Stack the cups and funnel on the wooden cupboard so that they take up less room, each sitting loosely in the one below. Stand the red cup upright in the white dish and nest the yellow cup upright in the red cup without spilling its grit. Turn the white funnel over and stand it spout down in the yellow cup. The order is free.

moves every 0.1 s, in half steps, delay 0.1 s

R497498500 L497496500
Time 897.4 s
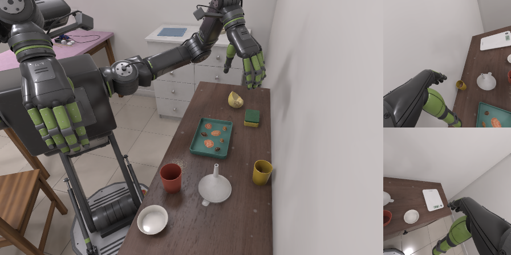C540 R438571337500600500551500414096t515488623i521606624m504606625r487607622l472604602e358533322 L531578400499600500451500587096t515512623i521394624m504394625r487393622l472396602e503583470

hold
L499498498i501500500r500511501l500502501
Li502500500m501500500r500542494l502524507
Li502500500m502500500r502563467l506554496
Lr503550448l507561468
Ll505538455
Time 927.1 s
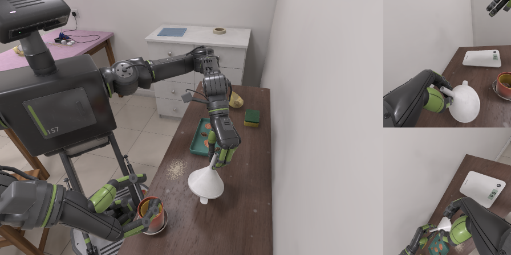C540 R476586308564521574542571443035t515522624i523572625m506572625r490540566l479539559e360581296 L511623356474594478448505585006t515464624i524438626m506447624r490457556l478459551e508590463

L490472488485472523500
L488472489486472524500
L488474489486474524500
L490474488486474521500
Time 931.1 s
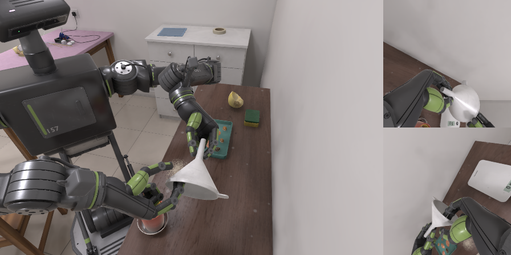C540 R487589319563515576545573449024t515527624i523566625m506566625r490540566l479539559e370582299 L500593337481529406412453503006t515464624i523439626m506447625r490457556l478459551e514597447

Rt500503500i500496500m500496500
Rt500503500i500496500m500496500
Rt500503500i500496500m500496500
Rt500503500i500496500m500496500
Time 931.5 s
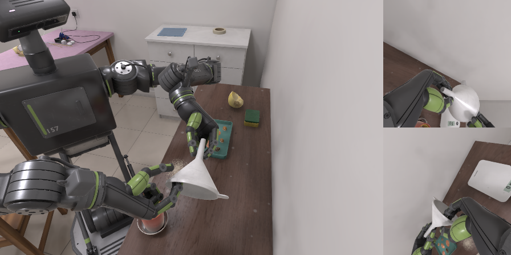C540 R487589319563515576545573449014t516531624i523561625m506561625r490540566l479539559e370582299 L500593337481529406412453503006t515464624i523439626m506447625r490457556l478459551e514597447

Rt499503500i500495500m500496500
Rt499504500i500495500m500495500
Rt500498500i500495500m500495500 Lm500499500
Ri500495500m500495500
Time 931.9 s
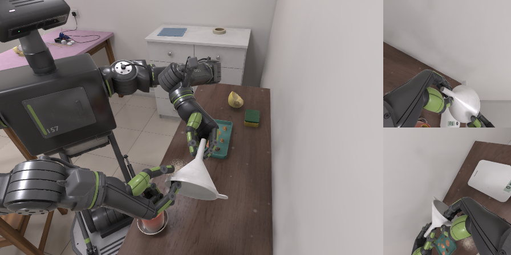C540 R487589319563515576545573449006t515534624i523555625m506555625r490540566l479539559e370582299 L500593337481529406412453503006t515464624i523439626m506447625r490457556l478459551e514597447

Rt500499500m500497500
Rt500506499i500499499m500499499
Rt501511498i499498498m499498498r500501498l500500498
Rt501513496i499497498m499496497r500500497l500500497
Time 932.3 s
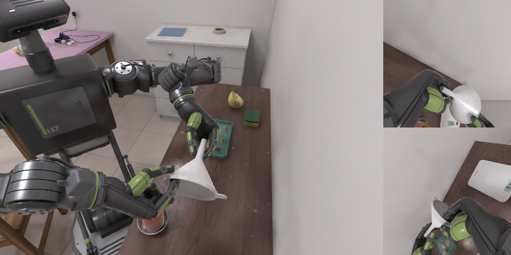C540 R487589319563515576545573449002t515535624i523552625m506553625r490540565l479539559e370582299 L500593337481529406412453503007t515464624i523438626m506447624r490457556l478459551e514596447

Rt501510497r500500497
Ri499495498m500494497r500500497l501501497
Rr500500497
Rr500500497l501501498
Rr500501497l500500498
hold
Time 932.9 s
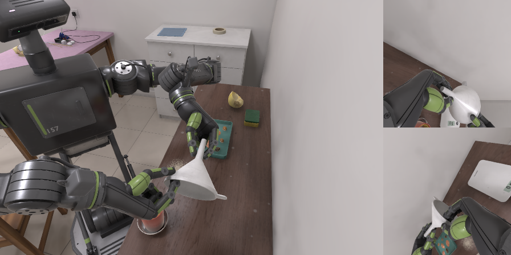C540 R487589319563515576545573449000t515538623i523552624m506553624r490540559l479540554e370582299 L500593337481529406412453503007t515464624i523438626m506447624r490457556l478459551e514597447

Rm499495498r500501498l500500498
Lt502490497i499511496m500499501
Lt501497499i500504499m500499500
Rr500501499l500501499 Lt500501500i500499500
Lt500503500i499497500m500497500
Lt500505500i499495500m500495500
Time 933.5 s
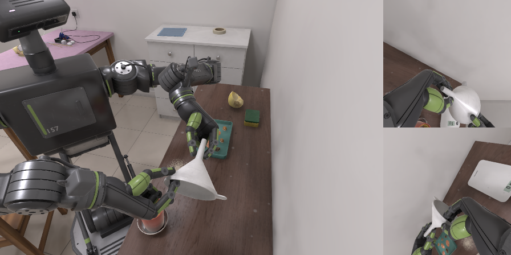C540 R487589319563515576545573449000t515538623i523552624m506553625r490541557l479540552e370582299 L500593337481529406412453503009t515465624i524437626m506446624r490457556l478459551e514597447

Rr499501499l500501499 Lt500511500i500490499m500485500r500502504l500500503
Lt500508501i500494500r500501504l500501503
Li500498500m500491501r500502507l501502506
Li500502500r500500504l500501503
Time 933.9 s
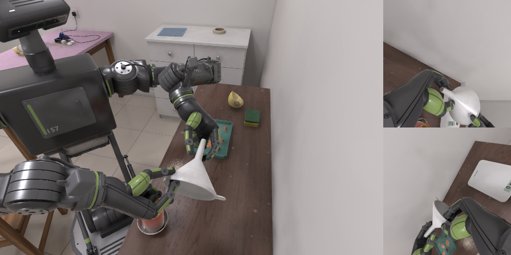C540 R487589319563515576545573449000t515538623i523552624m506552624r490542556l478542551e370582299 L500593337481529406412453503030t515475624i524429625m506432624r490458559l478459554e514597447

Lr500500503l500500503
L498496504r500500502l500500502
L503490523r500500502
R497498503499500498500 L510482544r500500502
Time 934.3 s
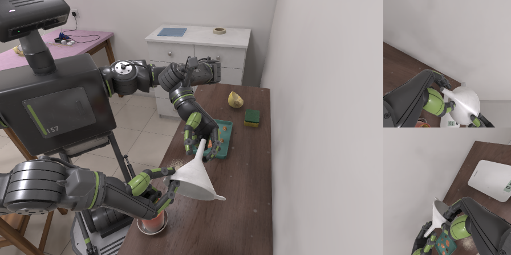C540 R487589319563515576545573449000t515538623i523552624m506552624r490543556l478542551e370582299 L500593338481529406412453503030t515476625i524430625m506430625r490459563l478460557e514596447

R494498505492498496500t500509497 L525476562l501500501
R487502506482494494500 L541474572r500501501e451450607
R481504505474488490500 L557478564r500501501
R478506505470486488500 L565482548l500501501
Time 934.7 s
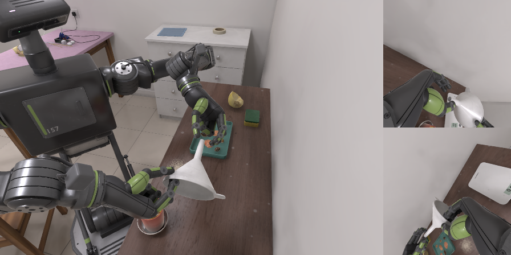C540 R486590320562518576548569445000t515538623i523552624m506552624r490543556l478542551e369582299 L506590350481529406412453503030t515476625i524431625m506431625r490459565l479460559e506588466

R480506504470486488500 L554488531
R480508504468484490500 L535492521
R478508505467484488500 L517496512
R478506508467486488500
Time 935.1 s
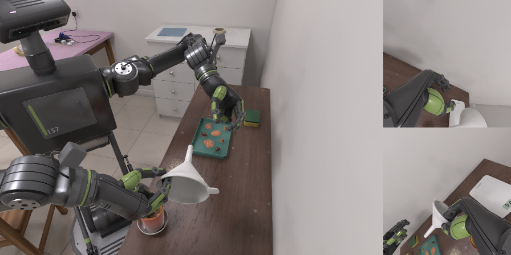C540 R482592321555532577559550437000t515538623i523552624m506552624r490543556l478542551e365584297 L518587358481529406412453504030t515476625i524431625m506431625r490460566l478461560e499582476

R476506509467486488500e481492495
R476504509467484488500
R478506508467484488500
R479508509467484488500
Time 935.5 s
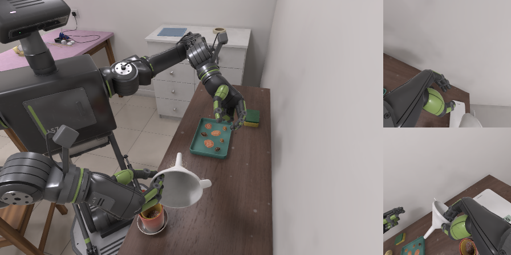C540 R477595322550546573570528434000t515538623i523552624m506552624r490543556l478542551e360583296 L519587358481529406412453503030t515476625i524431625m506431625r490460566l478461560e499582477

R478508508470486488500
R478506508470486488500
R476506509467484488500
R478506510467484488500
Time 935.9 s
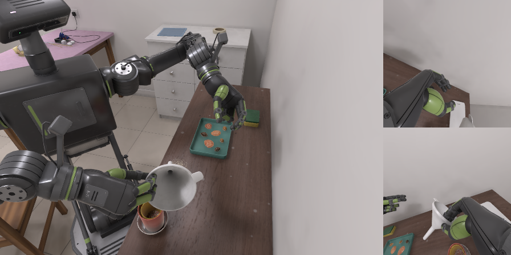C540 R473597324547559566579505439000t515538623i523552624m506552624r490543556l478542551e356584295 L519587358481529406412453503030t515476625i524431625m506431625r490460566l478461560e499582477

R478506510467486488500
R476508509467486488500
R476506509467484488500
R476508509470484488500
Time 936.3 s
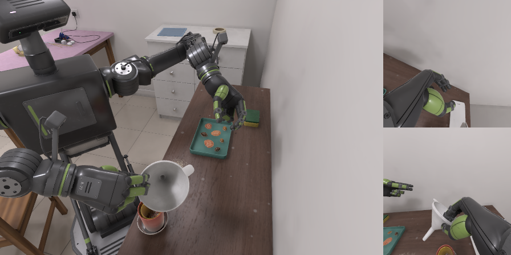C540 R469600325546570554585483450000t515538623i523552624m506552624r490543556l478542551e351584294 L519587358481529406412453503030t515476625i524431625m506431625r490460566l478461560e499582477

R478508510470484488500
R478508510467486488500
R478508510467486488500
R476508509468486490500e479494499
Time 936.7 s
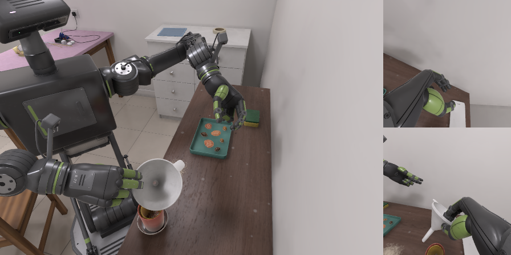C540 R464602327548578541587465466000t515538623i523552624m506552625r490543556l478542551e346585294 L519587358481529406412453503030t515476625i524431625m506431625r490460566l478461560e499582477

R476508509467484488500
R476508509467484488500
R475510510468484490500
R476508509470484488500
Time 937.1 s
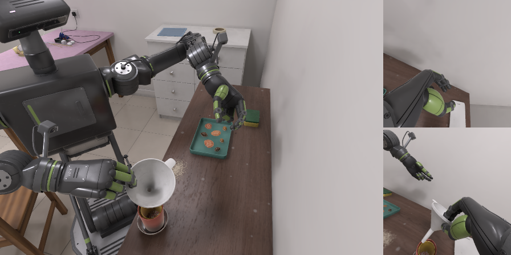C540 R459605328551582525586450489000t515538623i523552624m506552625r490543556l478542551e340585294 L519587358481529406412453503030t515476625i524431625m506431625r490460566l478461560e498582477

R478508510470486488500t499509497
R479510509471488490500
R482508507478490492500
R488504504485492494500
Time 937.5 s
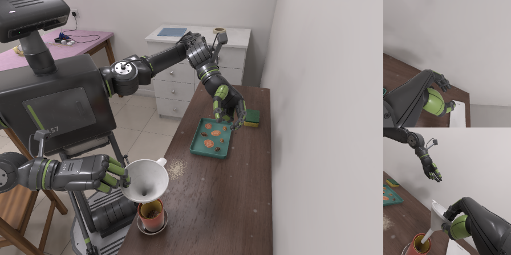C540 R455607330555582513582443508000t514538623i523552624m506552625r490543556l478542551e337586294 L518587358481529406412453503030t515476625i524431625m506431625r490460566l478461560e498582477

R493500503492496496500
hold
hold
R504504512496498495500
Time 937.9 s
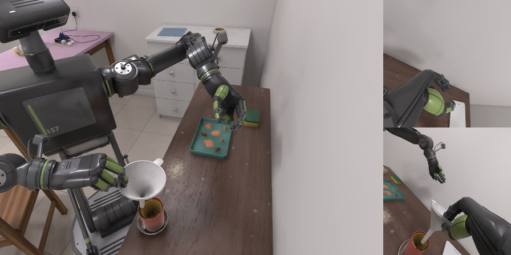C540 R454608330557581509580442515000t514538623i523552624m506553625r490543556l478542551e336587294 L519587358481529406412453503030t515476625i524431625m506431625r490460566l478461560e498582477

R510512522491498489500
R510526525491498486500
R508538519494498489500
R504546512495500494500
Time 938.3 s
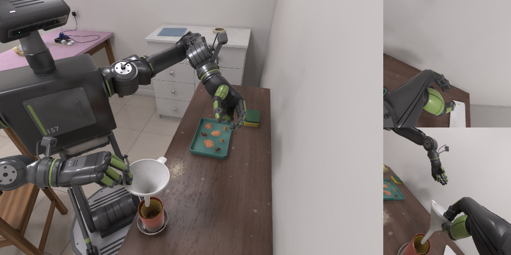C540 R456611334562578506576438519000t514538623i523552624m506553625r490543556l478542551e338595294 L519587358481529406412453503030t515476625i524431625m506431625r490460566l478461560e498582477

R499550506497500497500
R496544501
R496534498
R497516500
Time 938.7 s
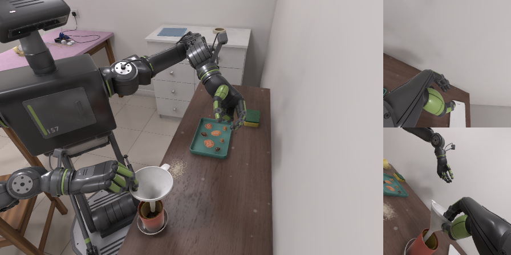C540 R457621335565576505574436520000t514538623i523552624m506553625r490543556l478542551e339607295 L519587358481529406412453503030t515476625i524431625m506431625r490460566l478461560e498582477

hold
R498498501
hold
hold
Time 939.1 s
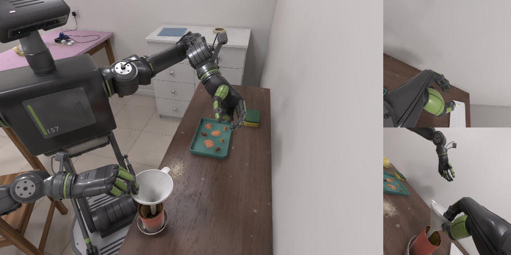C540 R457623335565576505574436520000t514538623i523552624m506553625r490543556l478542551e339608295 L519587358481529406412453503030t515476625i524431625m506431625r490460566l478461560e498582477

R497502500
R497506500
R497508500
R497506500
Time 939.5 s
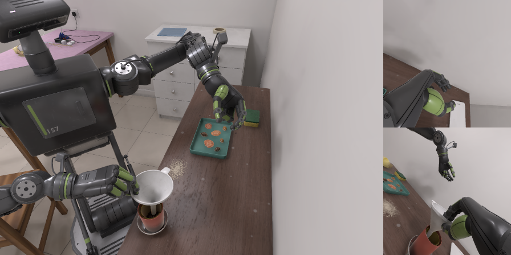C540 R457624335565576505574436520000t514538623i523552624m506553625r490543556l478542551e339609296 L519587358481529406412453503030t515476625i524431625m506431625r490460566l478461560e498582477

R497506500
R497508500
R497508500
R499506498
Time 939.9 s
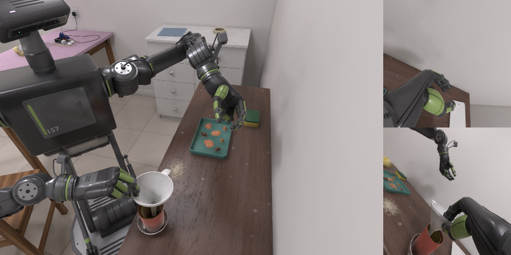C540 R457626335565576505574436520000t514538623i523552624m506553625r490543556l478542551e338611296 L519587358481529406412453503030t515476625i524431625m506431625r490460566l478461560e498582477

R499506498
R498508501
R497498500
hold
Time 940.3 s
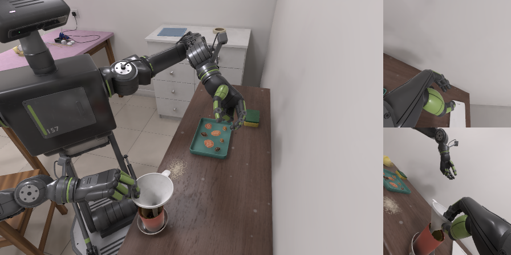C540 R457628335565576505574436520000t514538623i523552624m506552625r490543556l478542551e338612296 L518587358481529406412453503030t515476625i524431625m506431625r490460566l478461560e498582477

hold
R498498501
hold
hold
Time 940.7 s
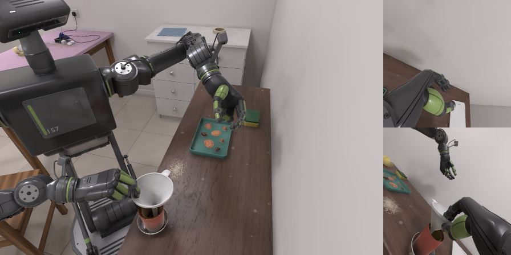C540 R457627335565576505574436520000t514538623i523552624m506553625r490543556l478542551e338611296 L519587358481529406412453503030t515476625i524431625m506431625r490460566l478461560e498582477

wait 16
Rt501508497i499495498m500494497
hold
hold
hold
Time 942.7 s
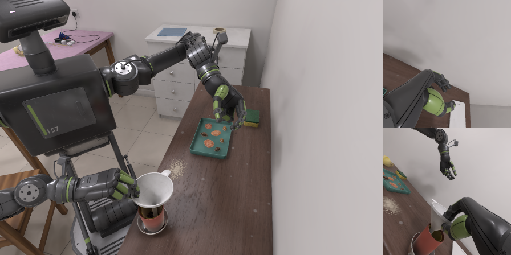C540 R457627335565576505574436520000t515538623i523551624m506552625r490543556l478542551e338611296 L519587358481529406412453503030t515476625i524431625m506431625r490460566l478461560e498582477

hold
hold
hold
hold
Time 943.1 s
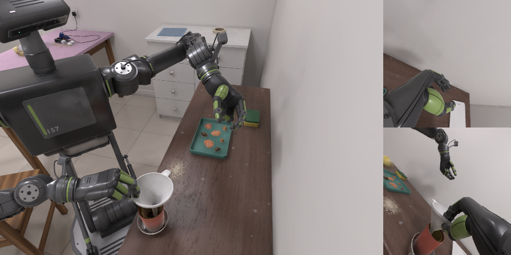C540 R457627335565576505574436520000t515538623i523551624m506552625r490543556l478542551e338611296 L519587358481529406412453503030t515476625i524431625m506431625r490460566l478461560e498582477

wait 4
Rt500506498i499497499m500497498
Rt500501500i500499500m500499500
Rt500498500i500502500m500502500
Rt500496500i500504500m500504500
Rt500493500i501509500m500509500r500500501l500500501
